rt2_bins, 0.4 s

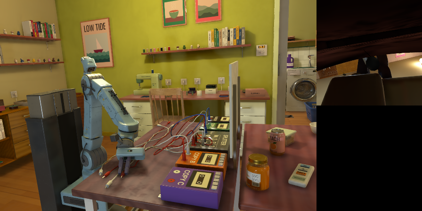R 423 -303 14, 23 -78 -58, 96 29 -1, 11. Base. Camera 853 -972 392, -37 91 -19, 93 36 -7

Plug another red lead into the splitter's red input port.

0 130 128 136 128 128 128 255 128 128 128
